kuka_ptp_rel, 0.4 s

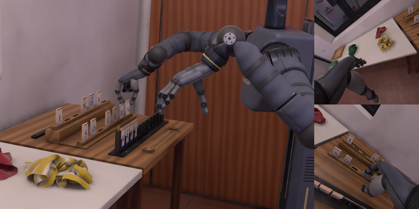R joints 83 47 -91 117 -136 88 -87, 541 -191 147, 3 0 -100, 93 -36 3, 22, tips 14 28 125, 24 65 126, 6 65 125, -10 41 64, -21 39 58. L joints -13 69 50 127 78 -97 20, 381 438 293, 0 0 -100, -100 0 0, 96, tips 15 12 123, 21 -106 124, 4 -106 125, -13 -107 122, -28 -104 102. Torso joints 648. Base. Camera 515 1777 654, -5 -97 -25, -100 3 6

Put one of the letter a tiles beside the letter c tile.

R: PTP_REL {A1 1.72, A2 7.77, A3 1.90, A4 -9.30, A5 4.21, A6 -9.74, A7 -14.10}
R: GRIP(22.0)
R: SET_ring({ring_x 0.1, ring_y -1.7, ring_z 1.6})
R: SET_little({little_x -0.7, little_y 0.1, little_z 1.1})
